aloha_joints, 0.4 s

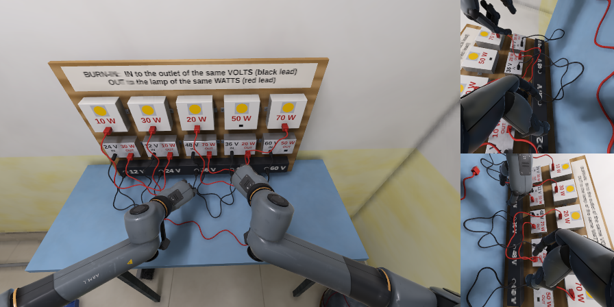R joints 17 38 -59 125 -23 -66 20, 504 -48 220, 61 -32 -72, 63 75 20, 26, tips 17 16 124, 26 72 125, 6 44 75, -13 40 67. L joints 1 54 -47 114 -26 -31 27, 518 182 122, 61 27 -74, -57 80 -18, 30, tips 17 -14 124, 26 -77 125, 6 -44 75, -13 -40 67. Torso joints 820. Base. Camera 131 2 726, 70 2 -72, 3 -100 0
[0.015, 0.950, -0.816, 1.996, -0.450, -0.548, 0.479, 0.31, 0.017, -0.014, 0.124, 0.026, -0.077, 0.125, 0.006, -0.044, 0.075, -0.013, -0.040, 0.067, 0.296, 0.666, -1.038, 2.174, -0.401, -1.145, 0.353, 0.27, 0.017, 0.016, 0.124, 0.026, 0.072, 0.125, 0.006, 0.044, 0.075, -0.013, 0.040, 0.067, 0.820, 0.000, 0.000, 0.000]

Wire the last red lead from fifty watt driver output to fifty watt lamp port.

[-0.055, 0.877, -0.792, 2.077, -0.519, -0.781, 0.516, 0.21, 0.017, -0.021, 0.123, 0.025, -0.064, 0.124, 0.006, -0.044, 0.075, -0.013, -0.041, 0.067, 0.207, 0.553, -1.055, 2.124, -0.610, -1.384, 0.485, 0.17, 0.017, 0.021, 0.124, 0.025, 0.065, 0.125, 0.006, 0.044, 0.074, -0.013, 0.041, 0.066, 0.820, 0.000, 0.000, 0.000]
